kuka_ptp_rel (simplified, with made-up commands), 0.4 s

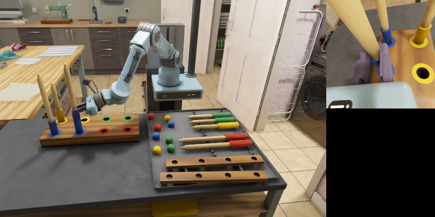R joints 26 54 -6 81 -121 57 -58, 619 -481 1019, 16 -95 -26, -99 -17 1, 19. Torso joints 547. Base. Camera 1456 -220 1478, -86 11 -49, 12 99 1

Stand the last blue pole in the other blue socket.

PTP_REL {A1 -0.19, A2 2.68, A3 -0.44, A4 -0.81, A5 -1.08, A6 0.25, A7 2.22}
GRIP(0.0)
